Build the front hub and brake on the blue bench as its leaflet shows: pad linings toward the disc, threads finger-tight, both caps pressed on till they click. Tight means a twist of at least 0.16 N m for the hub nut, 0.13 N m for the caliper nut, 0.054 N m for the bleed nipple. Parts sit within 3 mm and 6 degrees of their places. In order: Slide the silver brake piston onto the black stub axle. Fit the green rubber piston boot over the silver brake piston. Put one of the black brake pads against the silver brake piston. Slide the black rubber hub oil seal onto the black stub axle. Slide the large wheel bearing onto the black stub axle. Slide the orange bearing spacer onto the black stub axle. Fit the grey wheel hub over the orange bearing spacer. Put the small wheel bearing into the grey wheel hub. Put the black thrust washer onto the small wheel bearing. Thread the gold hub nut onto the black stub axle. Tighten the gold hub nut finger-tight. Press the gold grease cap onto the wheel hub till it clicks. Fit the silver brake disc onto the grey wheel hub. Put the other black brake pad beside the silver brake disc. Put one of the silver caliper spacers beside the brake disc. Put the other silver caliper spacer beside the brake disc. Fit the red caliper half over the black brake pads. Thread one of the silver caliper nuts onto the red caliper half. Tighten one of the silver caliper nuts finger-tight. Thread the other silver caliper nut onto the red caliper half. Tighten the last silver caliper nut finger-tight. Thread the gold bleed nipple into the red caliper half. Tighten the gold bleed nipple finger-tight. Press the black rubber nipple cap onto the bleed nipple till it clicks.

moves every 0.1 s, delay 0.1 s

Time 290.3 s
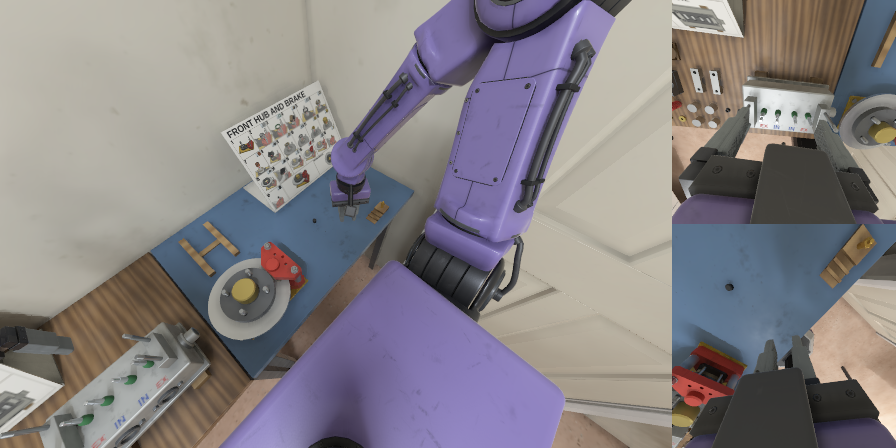C556 R518635350499600499598501518024e552511318 L384608251500600500570500572094e445506216 E454556

R553507547501490499500e522512512
R553507548501491499500e513511512
R551508548501491499500e506512515
R549513546501491499500e501515520
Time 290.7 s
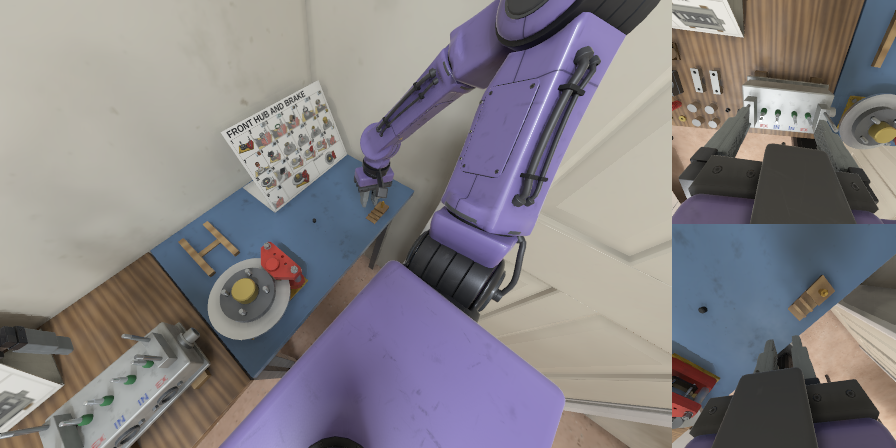C556 R535638365499600499596501528024e559515322 L384607251500600500570500572094e445506216 E454556

R544519543501491499500e498518524
R533523532e497519524
R520523520501496499500
R509516509
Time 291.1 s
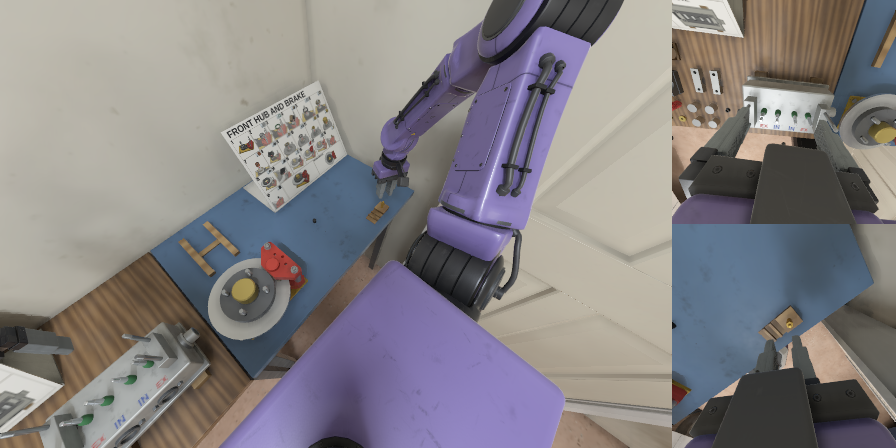C556 R547645376500600499593501536024e559521329 L384608251500600500570500572094e445506216 E454556

R503508504
R501502501501500500500
hold
hold
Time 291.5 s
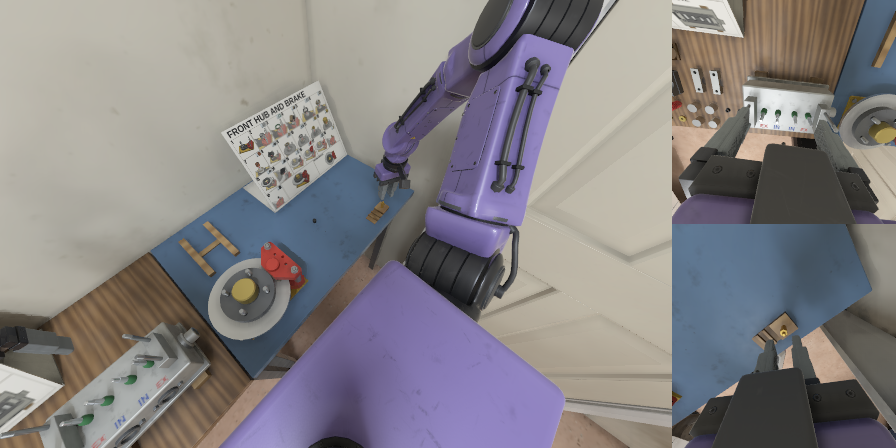C556 R548647378500600500593500536024e559523331 L384608251500600500570500572094e445506216 E454556

hold
R500509500500501500500
R499518500500502500500
R499527500
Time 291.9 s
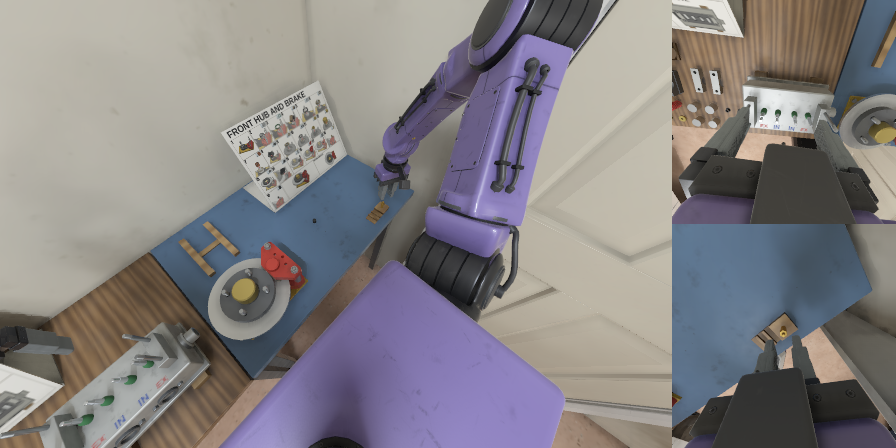C556 R548649378500600500594500535024e559524333 L384608251500600500570500572094e445506216 E454556

R500529500
R500526500
R500519500
R500511500
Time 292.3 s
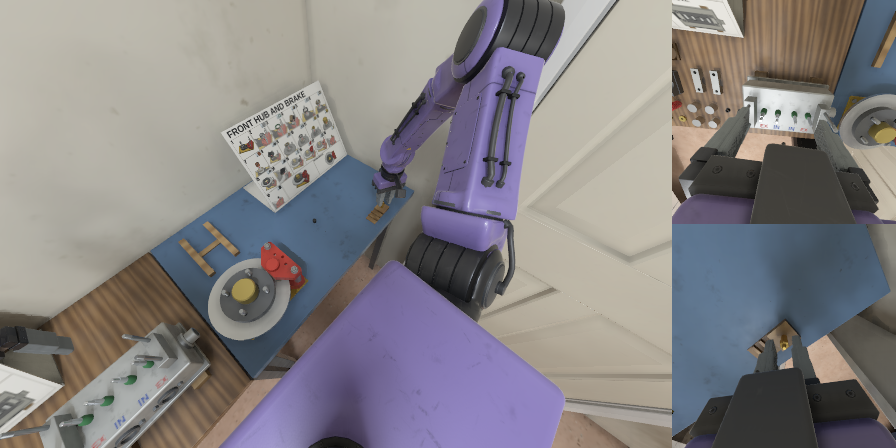C556 R547658377500600500594500534024e557530337 L384608251500600500570500572094e445506216 E454556

hold
hold
hold
R500500499500500500484
hold
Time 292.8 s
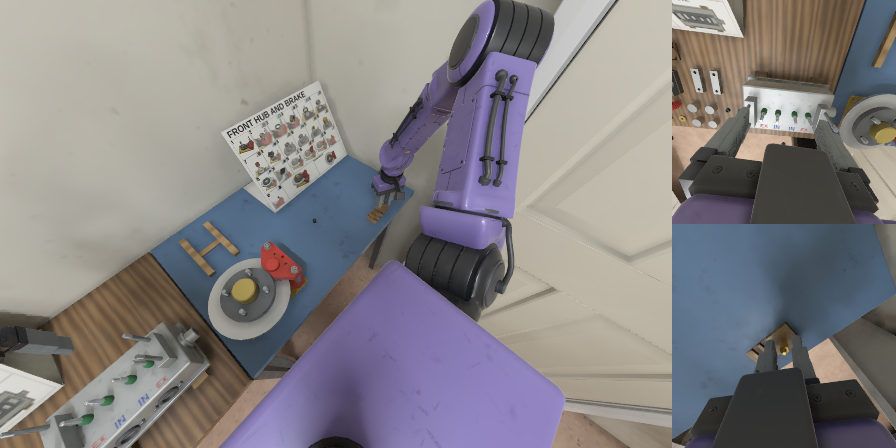C556 R547659378500600500594500534024e557530338 L384608251500600500570500572094e445506216 E454556

hold
hold
R500498500
R500489500500499500496
R498480499500494500500
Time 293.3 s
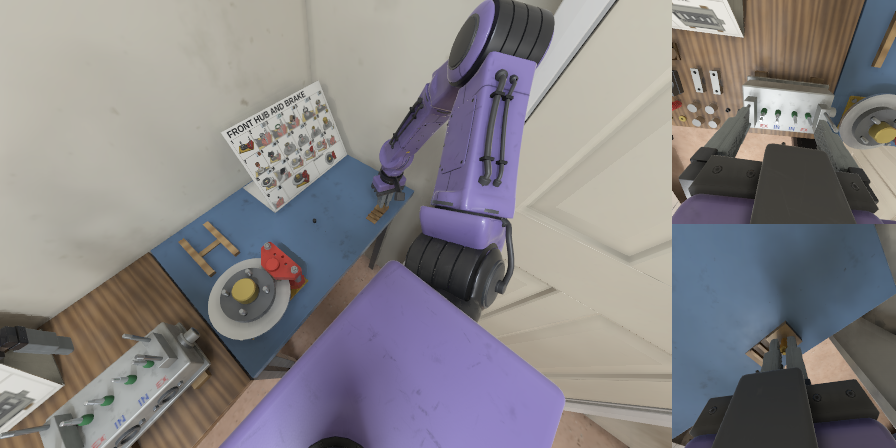C556 R547659377500600500594500534011e557530338 L384608251500600500570500572094e445506216 E454556

R490473492500479500500
R480472485500463500500
R471477476500450500500
R465482473500444500500
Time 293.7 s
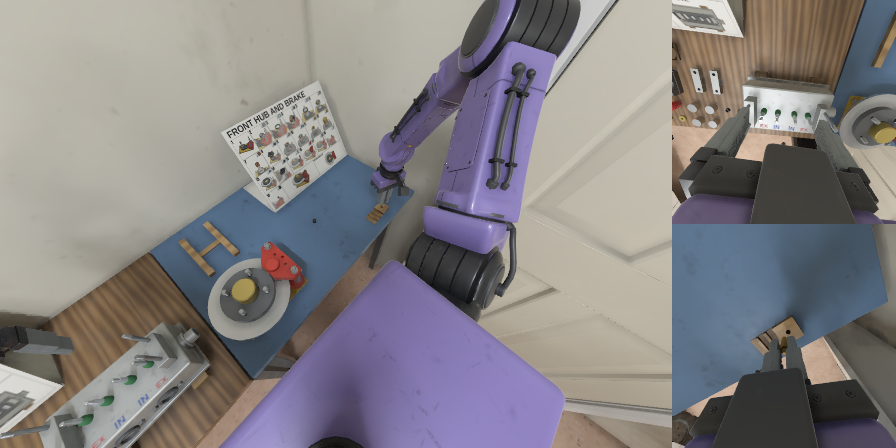C556 R544651375500600500582500557011e559524332 L384608251500600500570500572094e445506216 E454556

R462487471500442500500e505490488
R461489471500441500500e506493491
R461489470500442500500e507496493
R461490469500442500500e507498496
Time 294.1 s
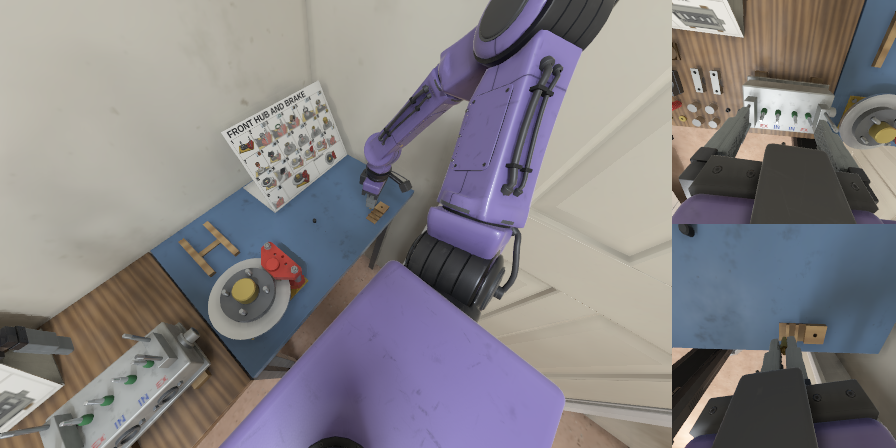C556 R531646365500600500529500596011e560521329 L384608251500600500570500572094e445506216 E454556

R461490469500442500500
R461490470500442500500
R461490470500442501500
R461490470500442501500
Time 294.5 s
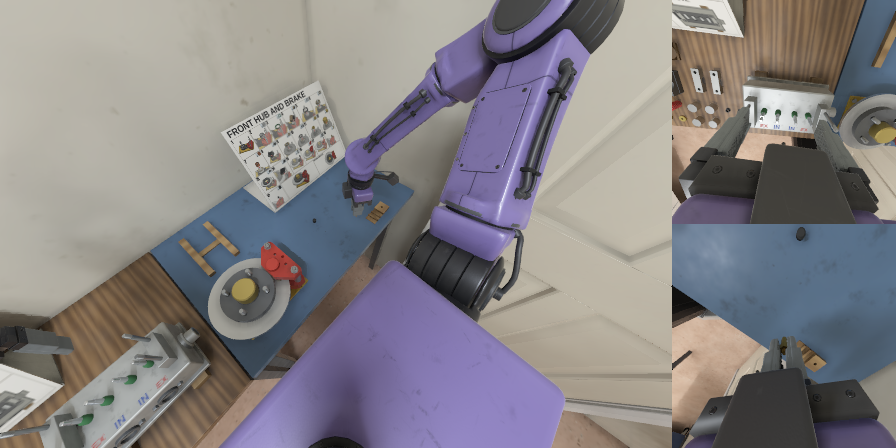C556 R519643355500600500464500593011e561521328 L384607251500600500570500572094e445506216 E454556

R461490469500442501500e505511509
R461490470500442500500e502513513
R461491470500442500500
R461491470500442500500
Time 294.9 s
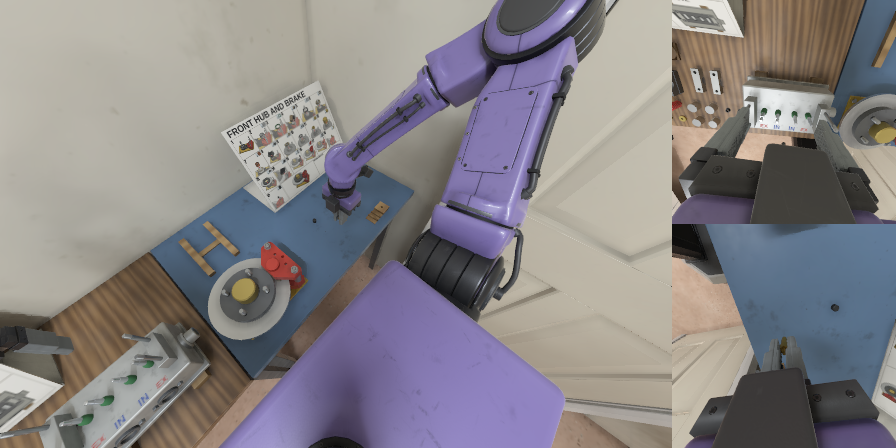C556 R506639345500600500414500550011e561524332 L384607251500600500570500572094e445506216 E454556

R461491470499442501500
R461490469499442501500
R462490469499442501500
R462490469500442500500e477512513
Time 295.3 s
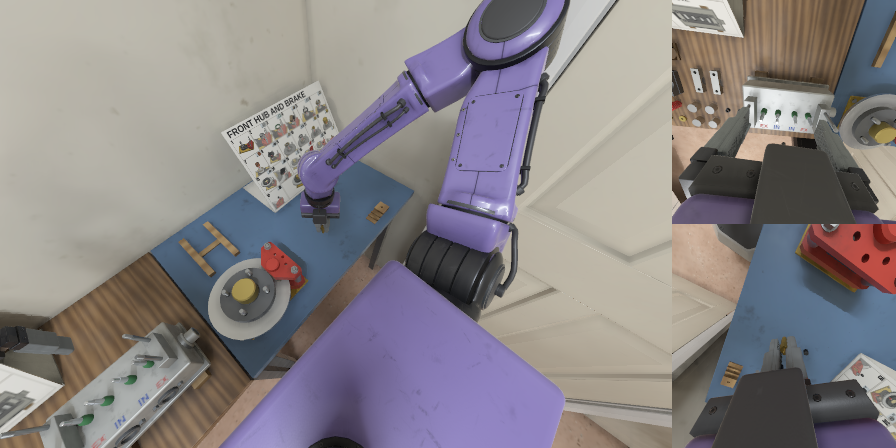C556 R493636336500600500401500486011e556528336 L384608251500600500570500572094e445506216 E454556

R461490470500442500500e473512512
R461491470499442500500
R462492471499444501500
R464494472499449501500
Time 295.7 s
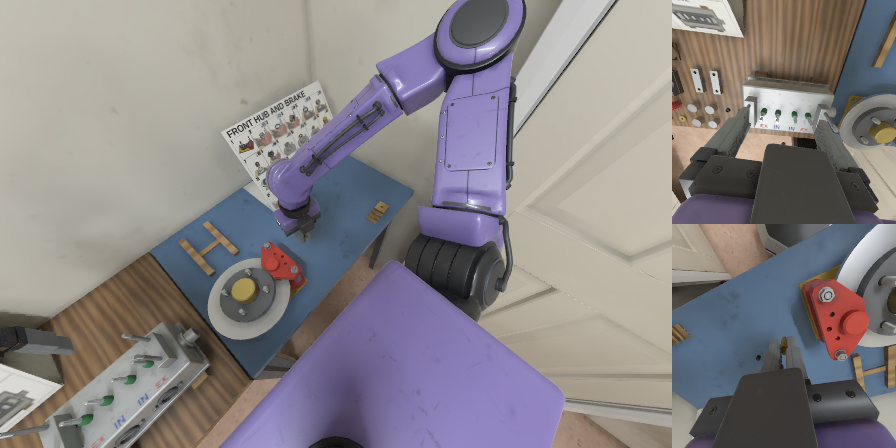C556 R480633326501600501431501427011e546531340 L384607251500600500570500572094e445506216 E454556

R469498476499464501500
R476502481
R486504488499493500500
hold
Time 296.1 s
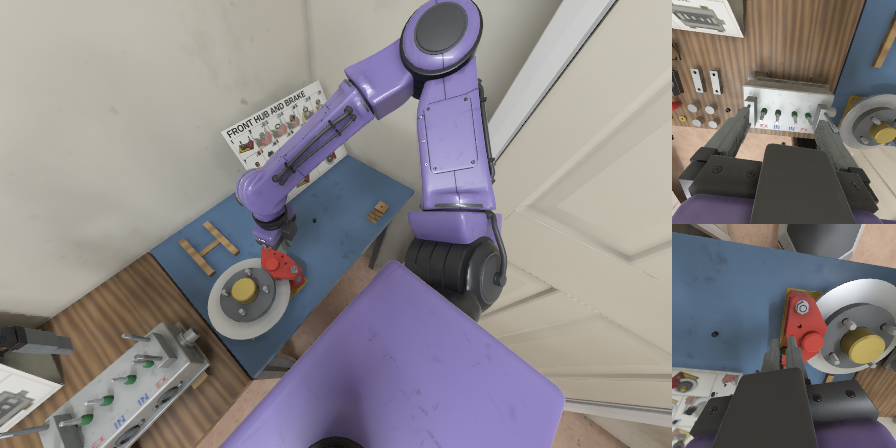C556 R470632318501600500465500406011e537532340 L384607251500600500570500572094e445506216 E454556

R498501498
hold
hold
hold
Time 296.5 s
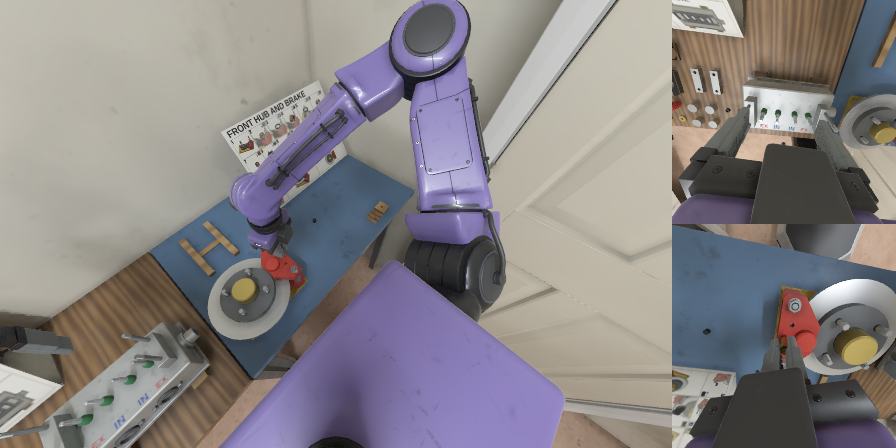C556 R469633317500600500466500406011e536532340 L384607251500600500570500572094e445506216 E454556

hold
R500501500
R500503500
R500505500
R500506500
R500506500
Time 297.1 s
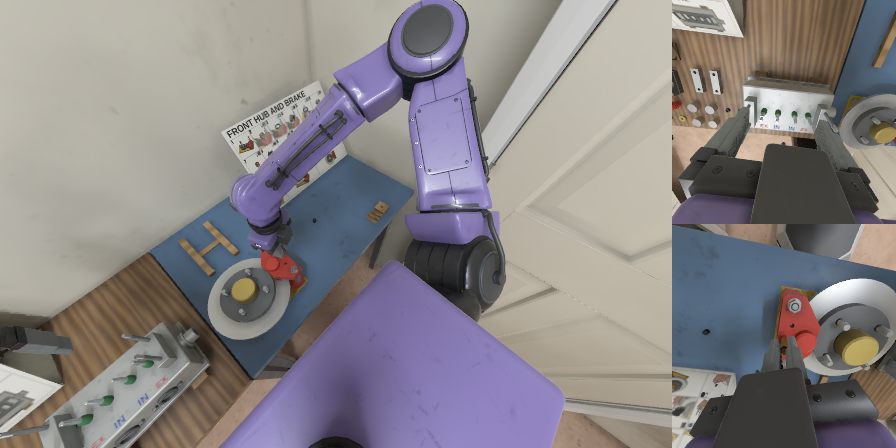C556 R469634317500600500466500406011e535533340 L384607251500600500570500572094e445506216 E454556

R500505500
R500505500
R501505500500500501500
hold
